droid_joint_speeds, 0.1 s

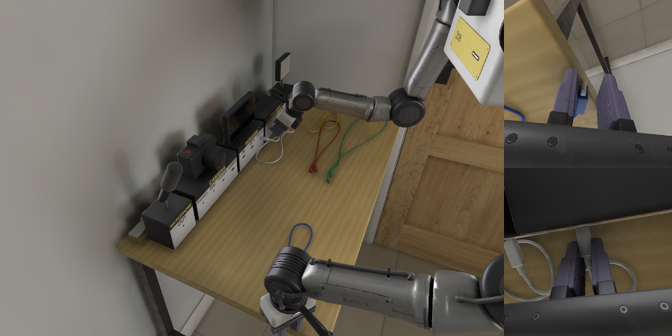R joints 7 1 -5 95 -10 -74 23, 522 -232 825, 48 -15 -87, -29 -96 0, 11. L joints 14 54 -36 85 55 -72 145, 422 463 798, 0 0 -100, 78 62 0, 24. Torso joints 531. Base. Camera 413 824 1493, 15 -77 -62, -98 -17 -2

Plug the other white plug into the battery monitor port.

[0.00, 0.00, 0.00, 0.00, 0.00, 0.00, 0.00, 1.00, -0.05, 0.03, 0.01, 0.03, 0.01, 0.03, 0.01, 0.74, 0.000, 0.000, 0.000, 0.00]
